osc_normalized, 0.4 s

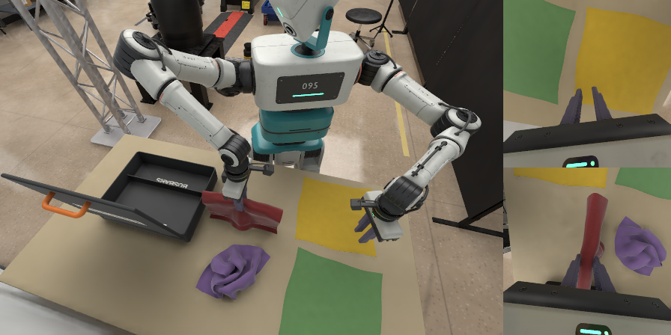R 381 -243 118, 0 0 -100, 93 -37 0, 29. L 513 132 70, 0 0 -100, -100 2 0, 25. Base. Camera 746 -230 780, -61 4 -79, 10 99 -2

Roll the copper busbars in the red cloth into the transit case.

[-0.169, -0.107, 0.327, 0.000, 0.000, 0.000, 0.68, 0.000, 0.000, 0.000, 0.000, 0.000, 0.000, 0.61, 0.000, 0.000, 0.000]
